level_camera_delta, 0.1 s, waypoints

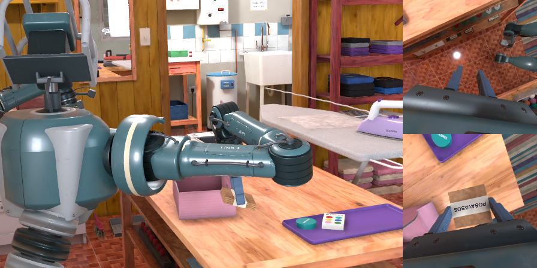R 82 461 1454, 13 99 1, 7 0 -100, 82. L -401 394 1851, 24 97 -7, -30 0 -95, 35. Base. Camera 577, -1 20 98, 100 3 0

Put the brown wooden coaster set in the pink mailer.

R472494508500497504498 L500500500 B500500500
